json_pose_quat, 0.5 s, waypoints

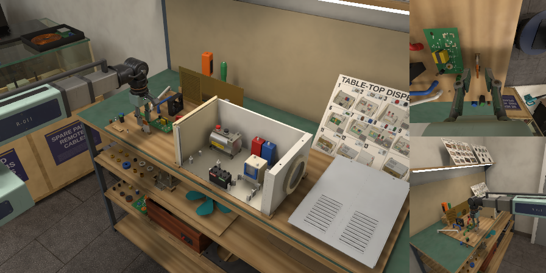R 673 -4 74, 0 0 -100, -100 0 0, 30. Base. Camera -33 -926 829, 61 52 -60, 63 -77 -2
{"arm": {"position": [0.673, -0.004, 0.074], "rotation": [0.002, -0.708, 0.706, 0.000], "gripper": 0.030}, "base": [0.000, 0.000, 0.000]}

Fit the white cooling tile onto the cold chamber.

{"arm": {"position": [0.673, -0.003, 0.074], "rotation": [0.003, -0.709, 0.706, 0.000], "gripper": 0.000}, "base": [-0.001, 0.000, 0.000]}
